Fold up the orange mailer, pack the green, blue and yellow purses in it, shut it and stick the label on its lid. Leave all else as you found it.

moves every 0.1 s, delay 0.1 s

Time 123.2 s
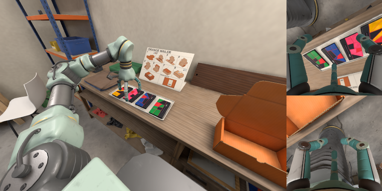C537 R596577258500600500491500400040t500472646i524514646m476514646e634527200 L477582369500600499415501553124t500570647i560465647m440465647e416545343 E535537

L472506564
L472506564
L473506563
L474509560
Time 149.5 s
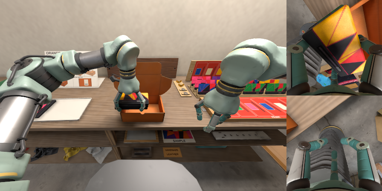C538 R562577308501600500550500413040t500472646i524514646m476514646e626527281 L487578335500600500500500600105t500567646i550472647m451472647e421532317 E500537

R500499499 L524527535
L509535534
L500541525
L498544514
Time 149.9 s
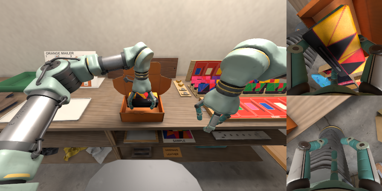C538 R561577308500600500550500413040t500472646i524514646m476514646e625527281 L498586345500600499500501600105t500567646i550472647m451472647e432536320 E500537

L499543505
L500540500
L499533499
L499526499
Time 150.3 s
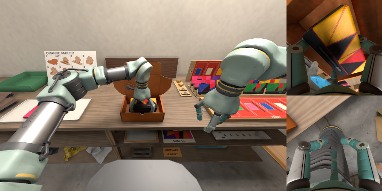C538 R562577307500600500550500413040t500472646i524514646m476514646e625527280 L498601349500600500500500600105t500567646i550472647m451472647e433546322 E500537

L498516499
L499507499
hold
hold
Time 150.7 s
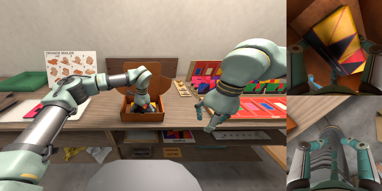C538 R562577307500600500550500413040t500472646i524514646m476514646e625527280 L498608349500600500500500600105t500567646i550472647m451472647e433551322 E500537

Lt500489501i497506500m503506500
Lt500496501i499502500m501502500
Lt500501500i501500500m499500500
Lt500502500i502499500m498499500
Lt500503500i503499500m497499500
Lt500503500i505498500m496499500
Lt500504500i510495500m489495500
L499499499t500502500m489495499
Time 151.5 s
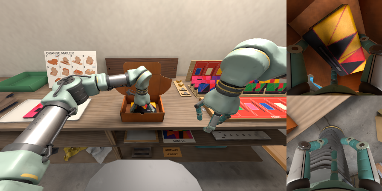C538 R561577307500600500550500413040t500472646i524514646m476514646e625527281 L498608349500600500500500600114t500573646i554469647m448469647e433551322 E500537

Lt500498500i505497499m493497499
Lt500496500m498499499
L499497499
L499487499t500498500
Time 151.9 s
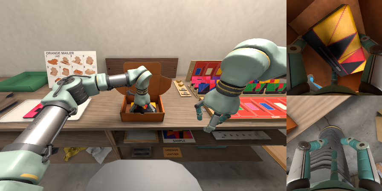C538 R561577307500600500550500413040t500472646i524514646m476514646e625527281 L498608349500600500500500600124t500571646i560465647m439465646e433551322 E500537

L499473498
L499459497t500498501
L499450496e503471497
L499443495
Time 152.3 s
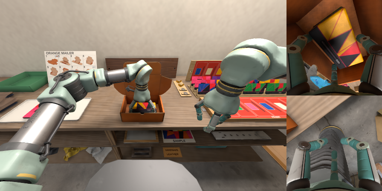C538 R561577307500600500550500413040t500472646i524514646m476514646e625527281 L498600349500600500500500600123t500570647i560465646m440465646e433546322 E500537

L499443495
L499457495
L499476496
L499491498
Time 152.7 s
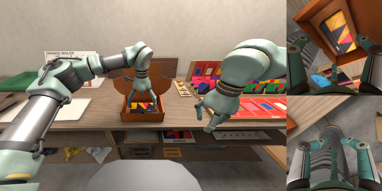C538 R561578307500600500550500413040t500472646i524514646m476514646e625527281 L498583348500600500500500600123t500569647i560465646m440465646e433535320 E500537

hold
hold
hold
R490488517500494501500t500504500i496498500m504498500 L486482491t500493499i492504500m508505500
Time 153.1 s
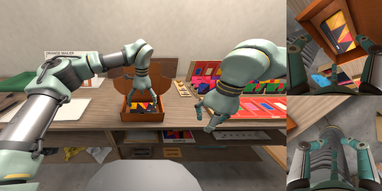C538 R561578307500600500550500413040t500472646i524514646m476514646e625527281 L498582348500600500500500600123t500569647i560465646m440465646e434534320 E500537

R482478536501489502500 L473465485500502500500t500489499i489506500m511506500
R474469553501484503500m504498500 L460455489501512499500i489506500m511506500
R470467557501483504500t500502500i496497499m504497499 L454457500501524497500t500493500i489506500m511506500
R470467558501482504500t500510496i487492494m513492494 L452462511502536496500t500496500i489506500m511506500
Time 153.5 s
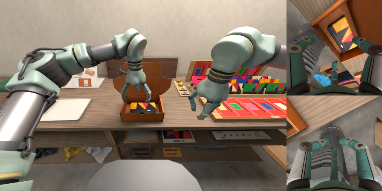C538 R556571319498600500560501420032t500476646i521512646m480512646e620524286 L490573345501600501506499600100t500559646i550471646m450471646e427528317 E500537

R472467558501482504500t500502500i496498499m504498499 L452464518502542496500t500496500i489506500m511506500
R473467558501482504500t500507497i490495496m509495496 L452464521502544496500t500494500i490506500m511506500
R473466558501482504500t500495502i507504503m493504503 L452464522502545496500t500492500i490506500m510506500
R472466558502482504500t500496502 L451464522502545495500t500491500i490506500m510506500
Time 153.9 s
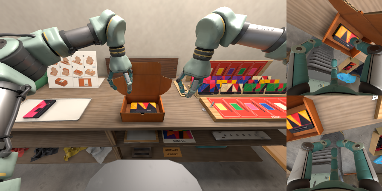C538 R547561338494600499574504433015t500482644i512507643m488507643e607517295 L475561350506600501549496587077t500553646i538478646m463478646e416520311 E500537

R472468559502483504500 L453467523502544495500t500488500i490506500m510506500
R478476559502487503500 L463475532502534496500t500488500i490506500m510506500
R485485560501491502500 L476485541502523498500t500488500i490506500m510506500
R492502554 L490502545501512500500t500489500i496503500m504502500
